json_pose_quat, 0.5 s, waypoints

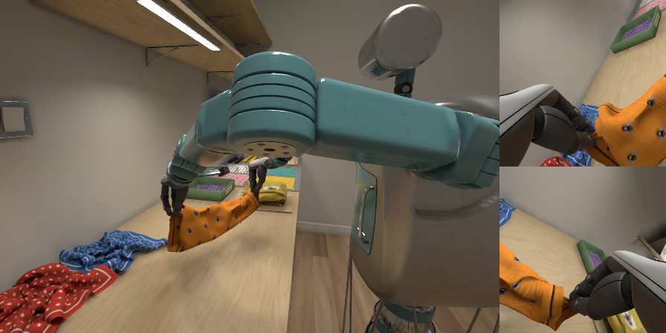R 449 -138 960, 15 -12 -98, 77 -61 19, 0, tips 15 41 125, 23 51 126, 4 49 125. L 626 92 959, 15 -11 -98, -78 59 -19, 0, tips 14 -39 125, 20 -51 126, 3 -50 125. Base. Camera 308 655 1220, 20 -96 -22, -98 -20 1
{"right": {"position": [0.449, -0.138, 0.960], "rotation": [0.085, 0.896, 0.433, 0.042], "gripper": 0.000, "thumb": [0.015, 0.041, 0.125], "index": [0.023, 0.051, 0.126], "middle": [0.004, 0.049, 0.125]}, "left": {"position": [0.626, 0.092, 0.959], "rotation": [0.043, -0.444, 0.891, -0.085], "gripper": 0.000, "thumb": [0.014, -0.039, 0.125], "index": [0.020, -0.051, 0.126], "middle": [0.003, -0.050, 0.125]}, "base": [0.000, 0.000, 0.000]}

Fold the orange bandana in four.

{"right": {"position": [0.493, -0.156, 1.049], "rotation": [0.133, 0.891, 0.430, 0.063], "thumb": [0.016, 0.056, 0.120], "index": [0.020, 0.040, 0.122], "middle": [0.004, 0.046, 0.123]}, "left": {"position": [0.671, 0.072, 1.048], "rotation": [0.063, -0.441, 0.886, -0.131], "thumb": [0.017, -0.055, 0.119], "index": [0.020, -0.040, 0.122], "middle": [0.004, -0.047, 0.123]}}
